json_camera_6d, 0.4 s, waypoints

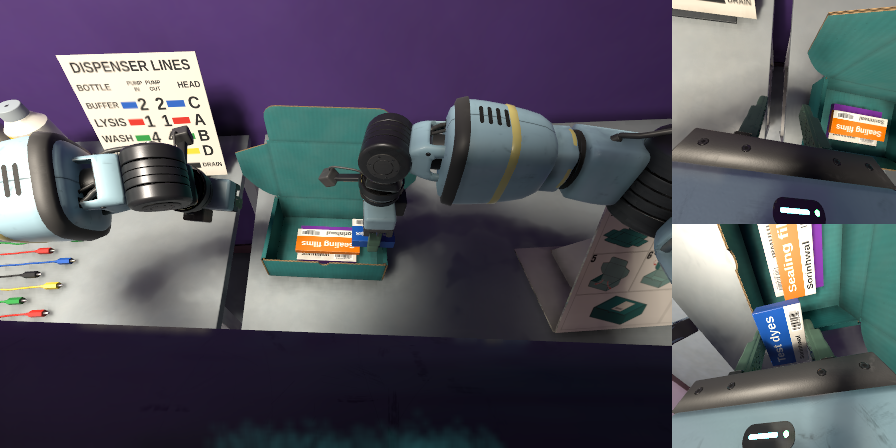R 70 17 553, 1 57 82, 4 -82 57, 51. L -221 -43 558, 0 6 100, 100 8 0, 45. Base. Head 2 56. Camera 593, 0 -56 -83
{"right": {"position": [0.070, 0.017, 0.553], "rotation": [-0.999, -0.028, 0.029, 0.040, -0.822, 0.568], "gripper": 0.051}, "left": {"position": [-0.221, -0.043, 0.558], "rotation": [0.080, -0.995, 0.060, 0.997, 0.080, -0.003], "gripper": 0.045}, "base": [0.000, 0.000, 0.000], "head": [0.036, 0.972]}

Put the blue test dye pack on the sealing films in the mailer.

{"right": {"position": [-0.022, 0.014, 0.566], "rotation": [-0.999, -0.029, 0.027, 0.039, -0.822, 0.567], "gripper": 0.049}, "left": {"position": [-0.221, -0.042, 0.559], "rotation": [0.080, -0.995, 0.061, 0.997, 0.080, -0.003], "gripper": 0.045}, "base": [0.000, 0.000, 0.000], "head": [0.036, 0.972]}
